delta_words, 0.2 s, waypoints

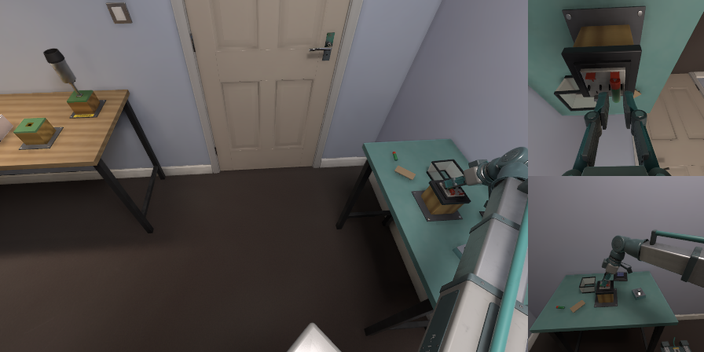R 653 690 518, -3 91 42, -100 0 -7, 20. Base. Camera 833, 0 78 62, 100 0 0

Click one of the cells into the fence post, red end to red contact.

R left 1 up 5 away 6 tipaway 0 close 1 B500500500
